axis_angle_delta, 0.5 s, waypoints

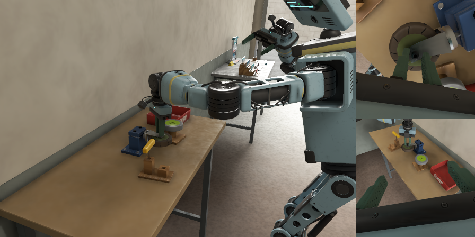R 385 -55 415, 37 83 -41, 92 -27 28, 110. L 544 443 110, 0 0 -100, 89 -47 0, 22. Base. Camera -107 1252 593, 53 -76 -38, -81 -58 3

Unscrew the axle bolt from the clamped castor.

right position: 0.0 0.0 0.0
left position: 0.0 0.0 0.1; rotation: 0.00 0.00 -1.00 65.5
base: 0.0 0.0 0.0
